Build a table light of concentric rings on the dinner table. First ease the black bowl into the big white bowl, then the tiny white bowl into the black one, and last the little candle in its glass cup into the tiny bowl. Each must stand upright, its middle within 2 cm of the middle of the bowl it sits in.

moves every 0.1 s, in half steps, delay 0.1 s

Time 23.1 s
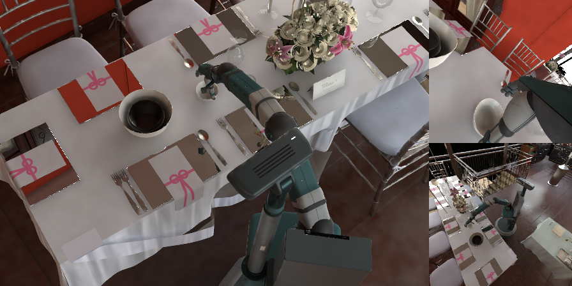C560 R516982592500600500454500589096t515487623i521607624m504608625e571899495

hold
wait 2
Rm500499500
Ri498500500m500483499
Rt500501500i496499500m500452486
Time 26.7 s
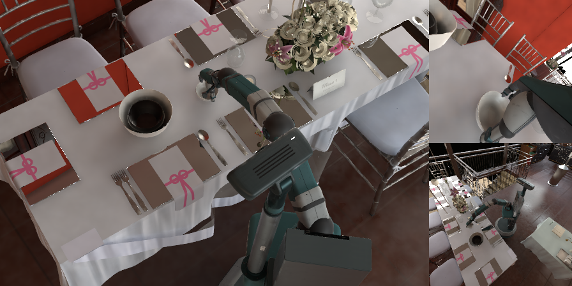C560 R516990594500600500454500589057t515497624i515595626m507544567e570903497

R487446489500498500500m500500497
R470434482500494500500
R451430471500490500500
R437436462500488500500m500501499
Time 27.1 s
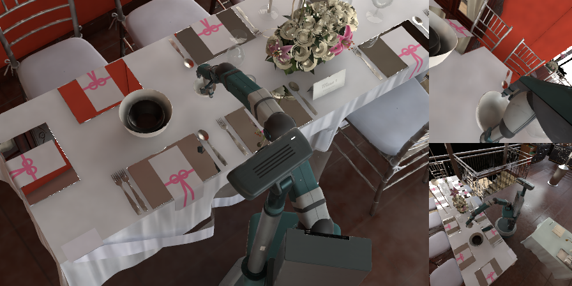C560 R511978591500600500451500587057t515497624i515595626m507544564e569898493

R426446457500486500500
R419458452500486500500
R414466448500486500500
R412474448500484500500
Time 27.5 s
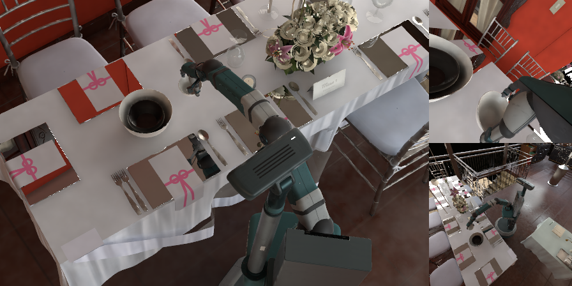C560 R495967582500600500442500582058t515497624i515595626m507545563e564897488

R412482448500484500500
R409488445500484500500
R409494445500486500500
R412500448499486502500
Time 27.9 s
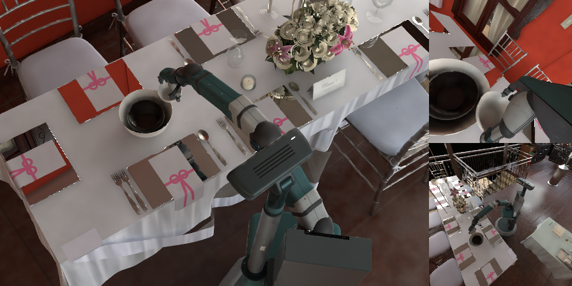C560 R476964570500600500433500574058t515497624i515595626m507545563e556901486

R420506450500488500500
R433512459500490500500
R456518473500492500500
R478516484
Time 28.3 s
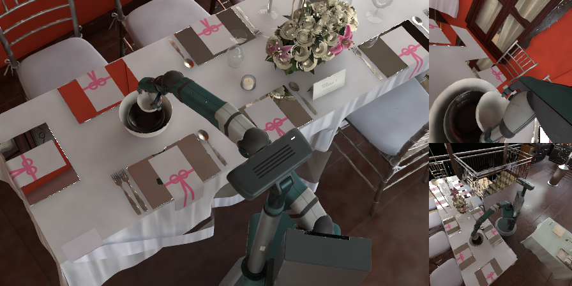C560 R460966561500600500427500568058t515497624i515595626m507545563e548907484

R490508492
hold
hold
hold
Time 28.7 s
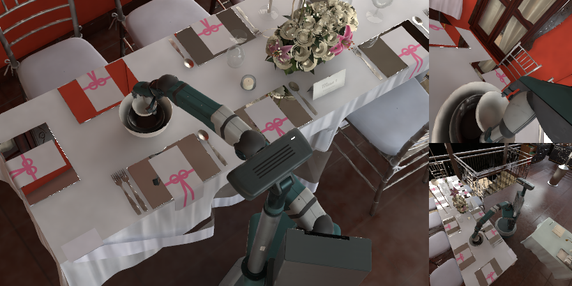C560 R458967560500600500426500567058t515497624i515595626m507545563e548908484

R500516500
R500534500
R500552500
R500560500
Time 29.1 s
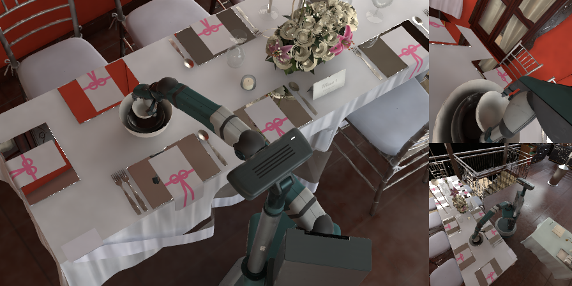C560 R458974560500600500426500567058t515497624i515595626m507545563e547909485

R500552500
R500538500
R501528498
R501526498
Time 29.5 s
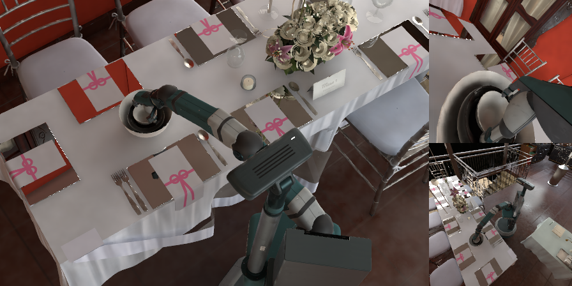C560 R458984560500600500426500567058t515497624i515595626m507545563e546912485

R500526500
R500524500
hold
R500502500
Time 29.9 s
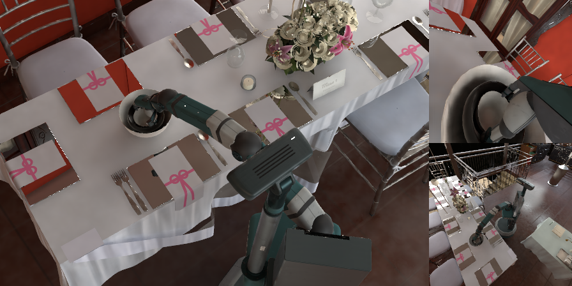C560 R458988560500600500426500567057t515497624i515595626m507545563e546913486

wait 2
Rt500511501i500490501
R502500501t500499500i500499500
R502498501t500498500i500502500
R500496500t500495500i500504500
R500492500t500494500i500506500m500499503
R500490500t500493499i500507499m500499506
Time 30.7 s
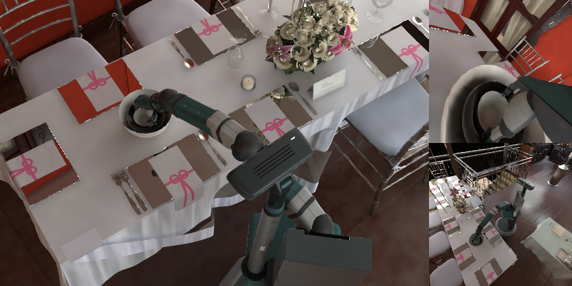C560 R458987560500600500426500567060t515496625i515596626m507545563e546913486

Rt501493498i500507498m500500506
Rt501494498i500507498m500500506
Rt501493498m500500505
Ri500508497m500499504
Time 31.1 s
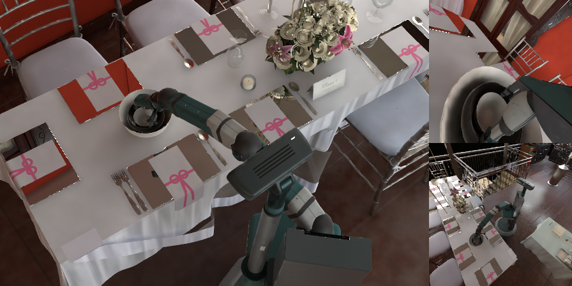C560 R458986560500600500426500567062t515494624i515599626m507544571e546913486

Rt501492498i500508497
Rt501492497i500509497
R500500500500500500500t500491497
R500502500t500491496i500510496
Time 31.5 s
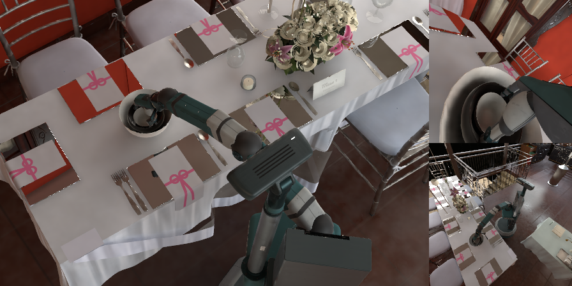C560 R458986560500600500426500567062t516494624i515599626m507543574e546913486

Ri499511496
Rt501492497
Ri500513495
Rt501492498i500514495
R502496501t501493499
R504482501i500515494
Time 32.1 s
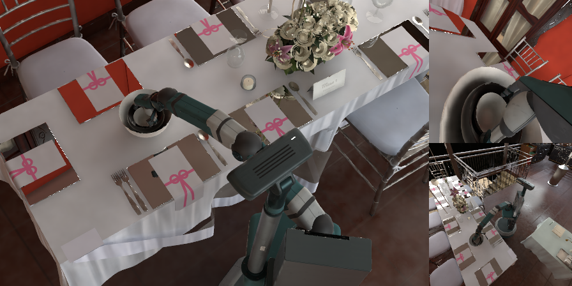C560 R458986560500600500426501567060t516497624i515599626m507543574e546913486

R509462505t501493498
R518440508502502501500t501493498
R537432516502506501500t501493498
R562432529500510500500t500494499
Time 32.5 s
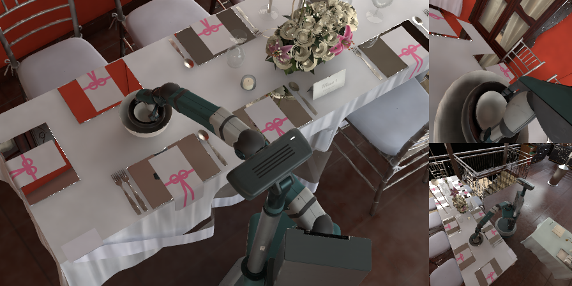C560 R462976562500600500427500569059t517499624i515603625m507543574e549907485

R581442535500514500500t500495499
R594456542500516500500t500496500i500510496
R601470544500516500500
R603482547500516500500t499494499i500508496
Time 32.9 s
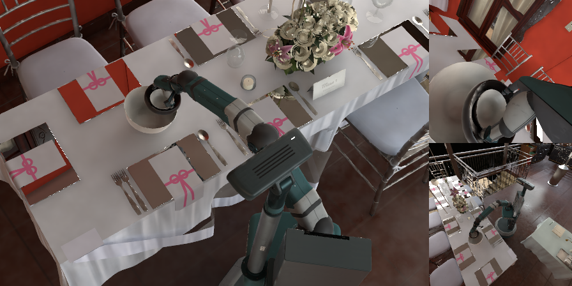C560 R481966570500600500435500576057t517502625i516605624m507543574e560896485

R603490547500516500500i500506497
R604496547498518499500
R603502547498518499500i500505498
R604510547501516498500t499496501i500499501
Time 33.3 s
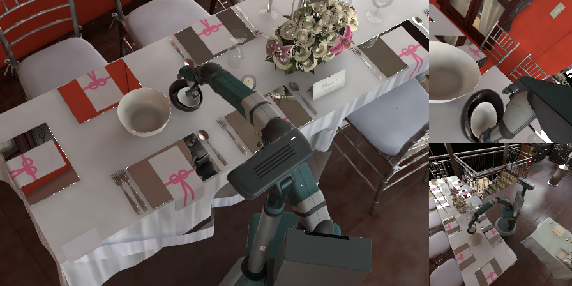C560 R503965580499600500446500584064t516496624i515607623m507543574e569891486

R604514547501516498500t499496501i500495502
R604516547500518500500t499497500
R603520547500518500500
R603522545500518500500
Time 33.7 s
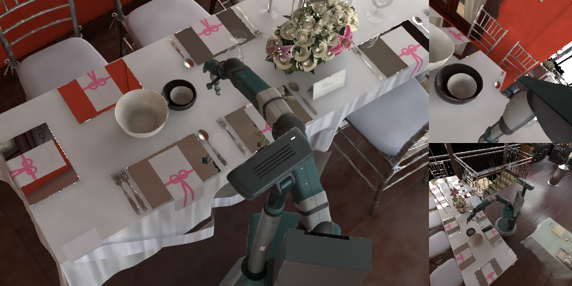C560 R525969590500600500458500591066t515492624i516603625m507543574e577890489

R603524545500518500500
R603528547500518500500
R597530545500516500500
R588532540501514498500
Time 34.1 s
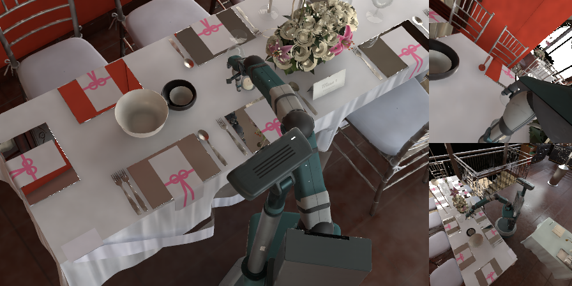C560 R546975599500600500470500595066t515492624i516602625m507543574e584892493

R572532530500512500500
R548530520500508500500
R526518511
R511508504
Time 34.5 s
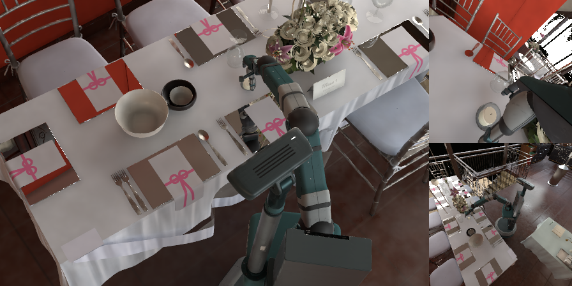C560 R557981604500600500476500597066t515492624i516602625m507543574e587895497

hold
hold
hold
R501510503t500506500i500490500
R502520507
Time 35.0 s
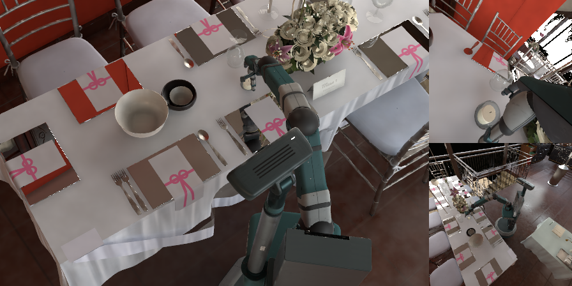C560 R558982604500600500476500597063t515493624i516599626m507543574e587895498

R501528509500502500500t500505500i500496500
R500530506t500505500i500499500
R499526504500500500500t500504501i500495501
R499518502t500503500i500498500
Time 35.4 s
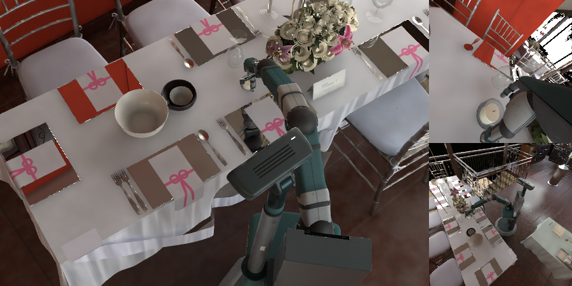C560 R558988605500600500477500597052t515500625i516592626m507543574e587899500

Rt500506500i500495500
Rt500500499i500502500
Rt500499500
Rt500509500i500490500
Rt500512500i500490499
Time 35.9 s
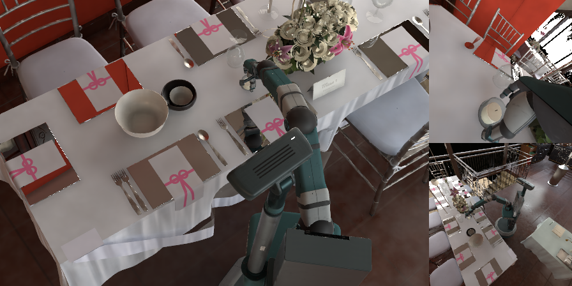C560 R558989605500600500477500597047t515504625i516589626m507543574e587899500

Ri500491500
Rt500510500i500493500
R500500500t500502500i500494500
Rt500508500i500489499m500500497
Rt500514499i501483498
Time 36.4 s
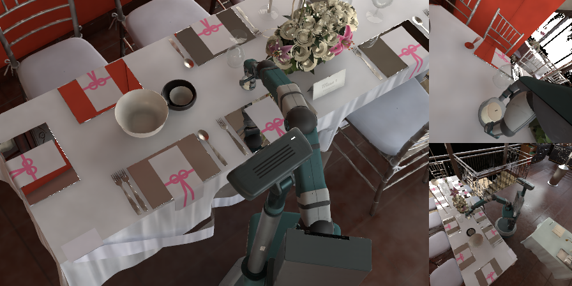C560 R558989606500600500477500597036t515511625i515581626m507543573e587899500

Rt501515498m500500497
Rt501517498i502483498m500500497
Rm500500497
Rm500500497
Rt501516498m500500497
